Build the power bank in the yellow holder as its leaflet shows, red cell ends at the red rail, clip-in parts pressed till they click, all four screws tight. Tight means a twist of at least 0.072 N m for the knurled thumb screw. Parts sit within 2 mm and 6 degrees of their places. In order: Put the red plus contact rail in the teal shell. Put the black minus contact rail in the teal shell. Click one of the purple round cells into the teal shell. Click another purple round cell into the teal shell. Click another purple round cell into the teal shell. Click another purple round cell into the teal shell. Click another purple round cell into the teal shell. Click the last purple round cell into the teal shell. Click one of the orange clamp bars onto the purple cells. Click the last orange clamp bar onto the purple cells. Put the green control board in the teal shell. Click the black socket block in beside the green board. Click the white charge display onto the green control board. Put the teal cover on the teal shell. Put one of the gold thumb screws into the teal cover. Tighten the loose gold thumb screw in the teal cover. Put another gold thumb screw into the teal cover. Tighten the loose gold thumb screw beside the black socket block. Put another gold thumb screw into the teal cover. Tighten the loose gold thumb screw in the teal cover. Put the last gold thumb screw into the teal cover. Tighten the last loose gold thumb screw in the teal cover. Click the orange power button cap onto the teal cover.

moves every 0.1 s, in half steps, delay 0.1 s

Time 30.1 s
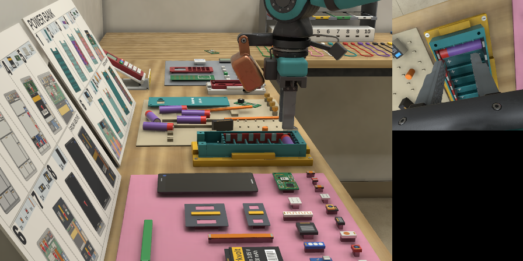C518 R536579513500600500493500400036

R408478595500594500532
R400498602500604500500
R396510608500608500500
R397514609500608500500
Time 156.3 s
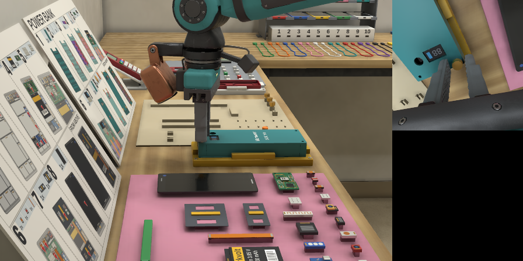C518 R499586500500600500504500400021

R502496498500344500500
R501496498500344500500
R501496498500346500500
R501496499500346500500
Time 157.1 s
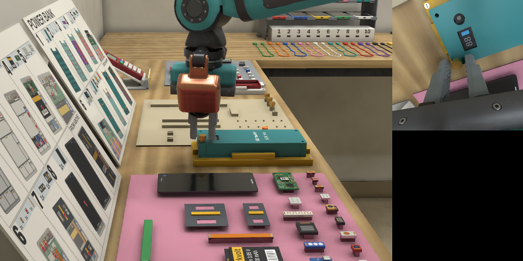C518 R499586500499600500599501510021

R500496498500382500500
R501496498501426498479
hold
hold
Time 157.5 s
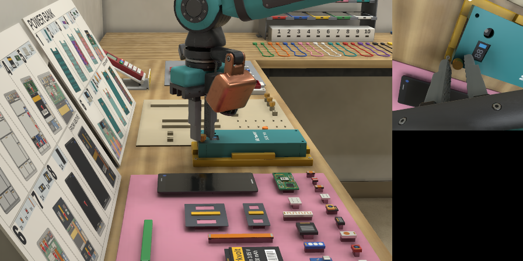C518 R499585500500600500577500564013

R501498498500496500500
R501498498500502500500
R501498499500536500500
R501498499500582500500
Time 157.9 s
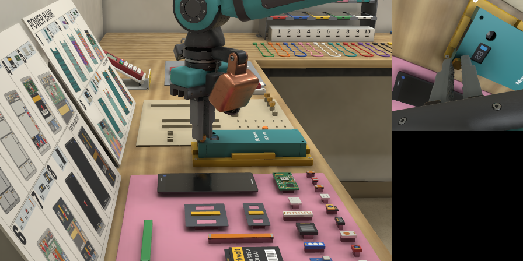C518 R499585500500600500575500566012

R501498498500620500500
R503498499500642500500
R503498499500650500500
R502498499500654500500
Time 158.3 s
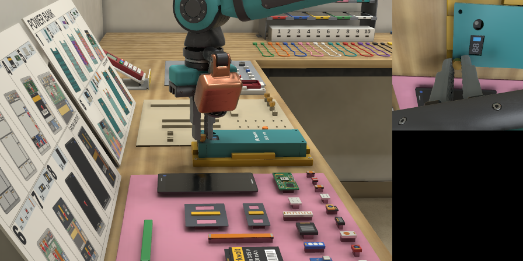C518 R499585500500600500600500503012

R502498498500654500500
R502498498500654500500
R501498497500654500500
R502498499500656500500
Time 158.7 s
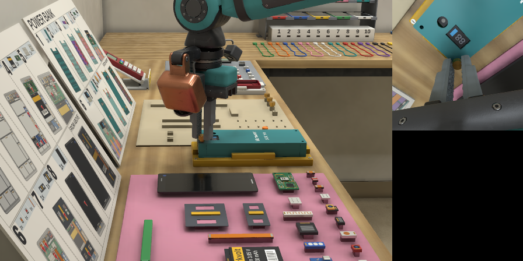C518 R499586500500600500578500437012

R501498499500656500500
R501498498500656500500
R503498499500654500500
R502498498500654500500
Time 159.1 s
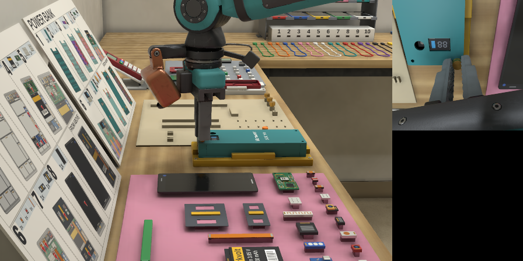C518 R499586500500600500507500400012

R502498498500654500500
R501498498500656500500
R502498499500656500500
R502498499500656500500
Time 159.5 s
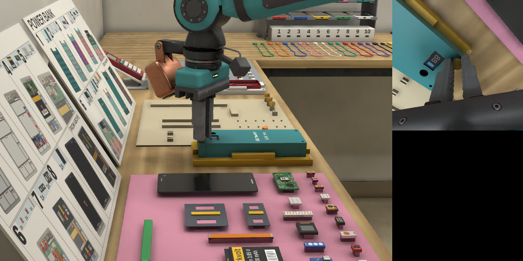C518 R499586500500600500432500427012

R501496498500654500500
R503496499500654500500
R503496499500654500500
R502496498500654500500
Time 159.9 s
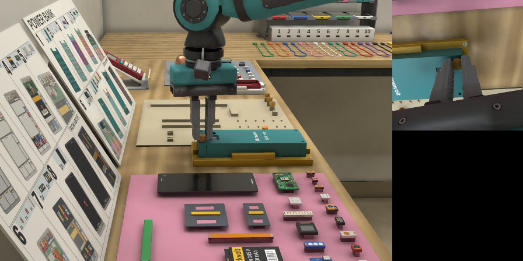C518 R499586500500600500400500499012

R502496498500656500500
R501496497500656500500
R502496499500656500500
R502496499500654500500
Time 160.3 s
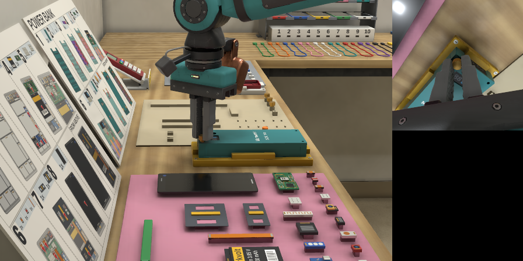C518 R499586500500600500439500579012

R501496498500634500500
R501496498500592500500
hold
hold
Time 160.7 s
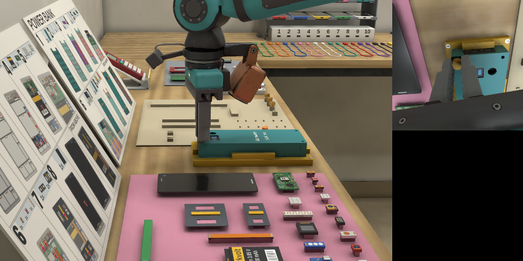C518 R499586500500600500490500600012

hold
hold
hold
R502496498500500500510
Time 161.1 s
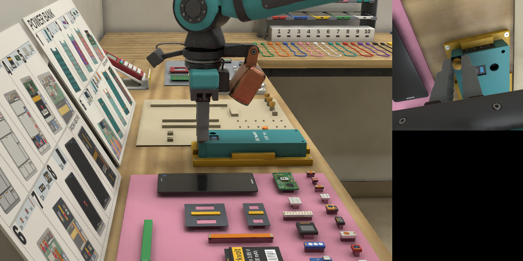C518 R499586500500600500495500600012

R502496498500500500509
hold
hold
R502498498500480502500
R502498498500436502500
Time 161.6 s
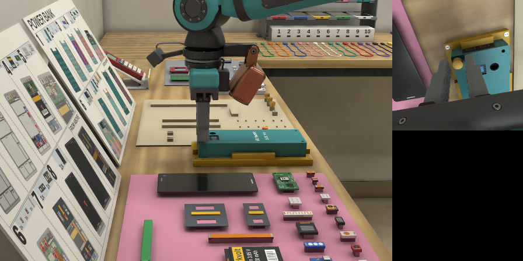C518 R499585500500600500495500600021

R502498498500394500500
R502498500500364500500
R500498500500352500500
R501498498500348500500
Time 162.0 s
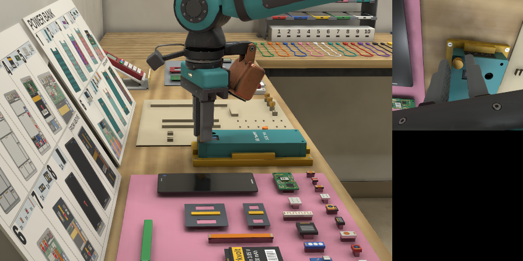C518 R499586500500600500446500584021

R501496498502346501500
R502496499501344502500
R502496499501344502500
R501498498500344500500
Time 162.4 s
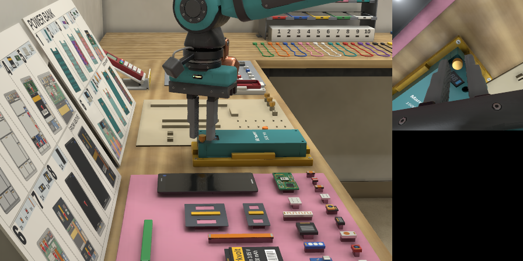C518 R499585500500600500400500508021

R502498498500346500500
R502498498500346500500
R503498499500346500500
R503496499499346502500
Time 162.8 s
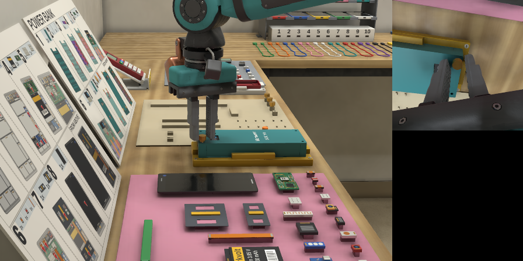C518 R499586500500600500419500441021

R501496499499346501500
R502496499500344500500
R502498499501344502500
R501498498500344502500
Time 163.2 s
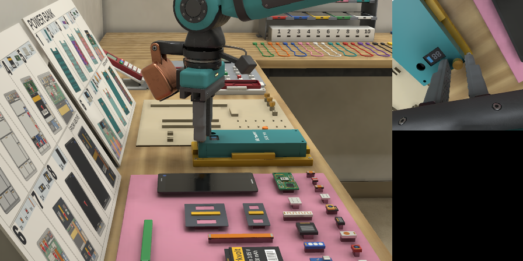C518 R499585500500600500488500401021

R502498498500346500500
R500496498500346500500
R501498498500346500500
R501498498500346500500
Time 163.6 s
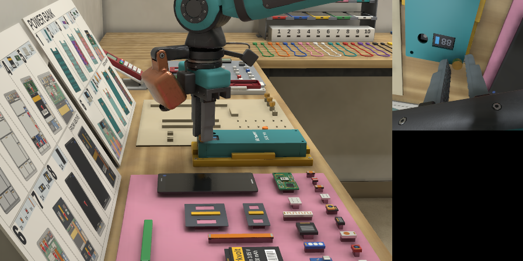C518 R499586500500600500571500430021

R501498499500346500500
R502496499500344500500
R502496499500344500500
R502496500500344500500
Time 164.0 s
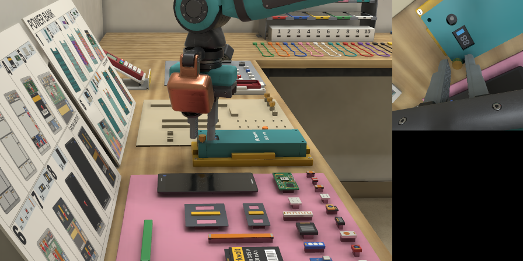C518 R499586500500600500600500494021

R502498498500352500500
R502498499500390500500
R501498498500436500479
hold
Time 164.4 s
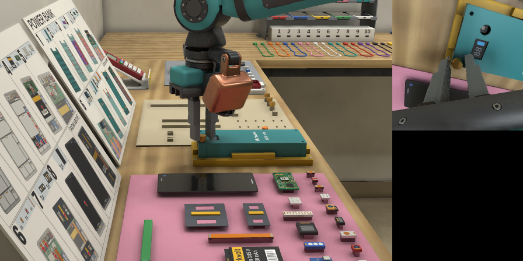C518 R499586500500600500577500564017

hold
hold
R501498499500506500500
R501498499500544500500
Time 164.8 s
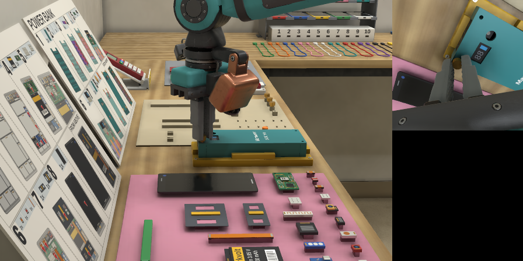C518 R499586500500600500575500567012

R501496498500590500500
R501496498500626500500
R501496498500644500500
R503496499500652500500
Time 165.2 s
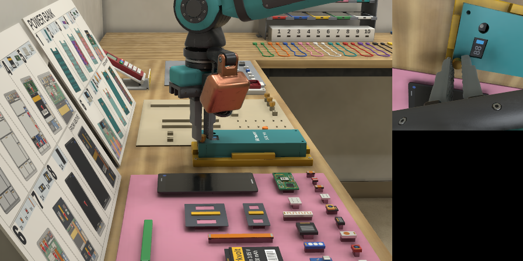C518 R499586500500600500598500519012

R502496498500654500500
R502496498500654500500
R502496500500654500500
R502496499500654500500
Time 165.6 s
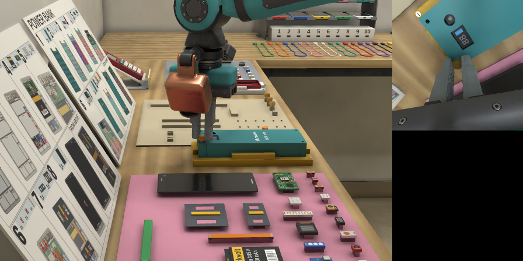C518 R499586500500600500587500450012

R502496499500656500500
R501496499500656500500
R501496498500656500500
R503496499500654500500
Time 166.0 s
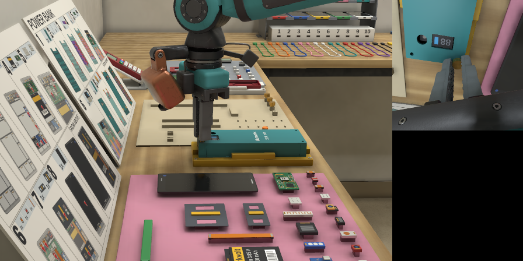C518 R499586500500600500523500403012

R502496498500654500500
R502496498500654500500
R501496498500656500500
R501496497500656500500
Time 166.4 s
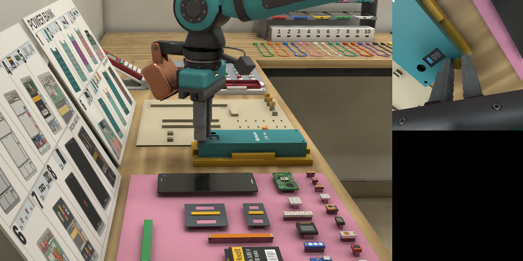C518 R499586500500600500445500416012

R502496499500656500500
R501496498500654500500
R501496498500654500500
R502496499500654500500
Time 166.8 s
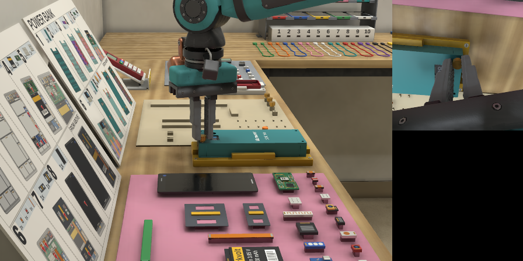C518 R499586500500600500401500483012

R502496498500654500500
R502496498500656500500
R501496497500656500500
R501496497500656500500
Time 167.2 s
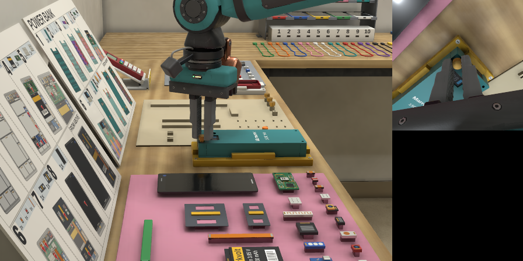C518 R499586500500600500420500560012

R501496499500654500500
R501496498500626500500
R501496498500582500500
hold
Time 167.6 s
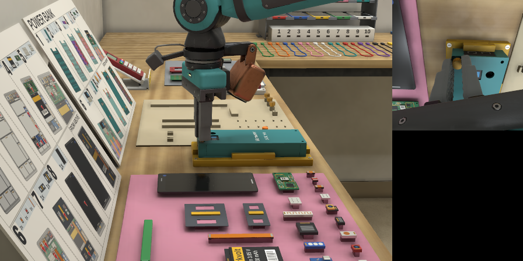C518 R499586500500600500488500599012

hold
hold
hold
R502496498500500500510
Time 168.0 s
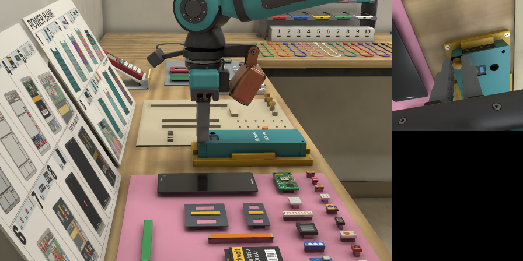C518 R499586500500600500495500600012

R502496498500500500509
hold
hold
hold
R500498500500472500500
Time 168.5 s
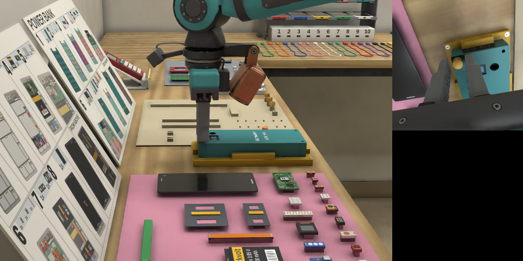C518 R499585500500600500495500600021

R500498500500428502500
R500498498500386502500
R502496498500360502500
R503496499502350501500
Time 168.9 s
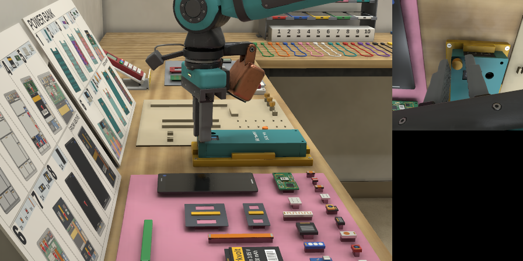C518 R499586500500600499451500587021

R503496499502348501500
R501498498502346501500
R502498499500346500500
R501498497500344500500
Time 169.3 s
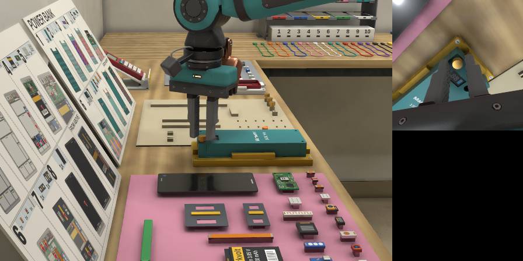C518 R499586500500600500403500525021

R501498498500346500500
R502496498500346502500
R502496498500346502500
R503496499501344503500
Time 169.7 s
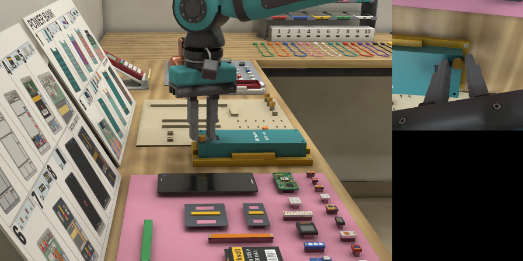C518 R499585500500600500416500446021

R503498499502344501500
R501498499501344501500
R502498499500346500500
R501498497500346500500
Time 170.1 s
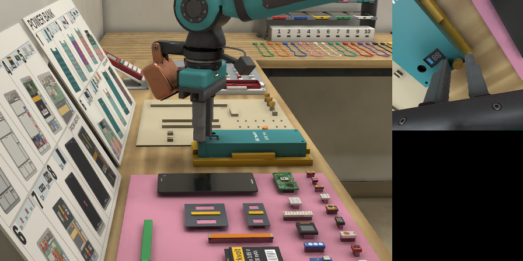C518 R499586500500600500482500402021

R502498498500346500500
R502496498500346500500
R502496498500346500500
R500496500500344500500
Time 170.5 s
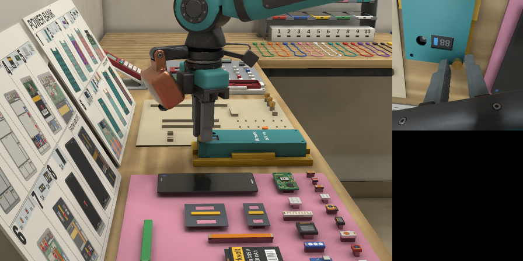C518 R499585500500600500567500426021

R500498500500344500500
R501498499500344500500
R502498499500346500500
R502496499500346500500
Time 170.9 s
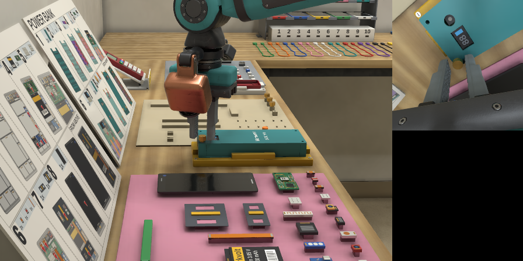C518 R499586500500600500600500498021

R502496498500346500500
R502498498500358500500
R502498499500400500500
R501498498500444500479
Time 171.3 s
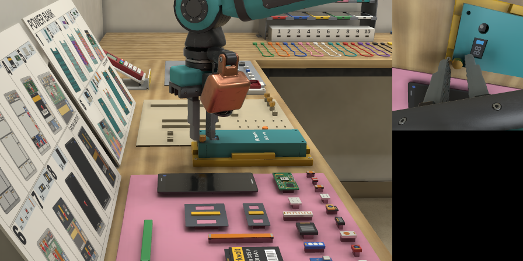C518 R499586500500600500581500559021

hold
hold
hold
R501498499500512500500
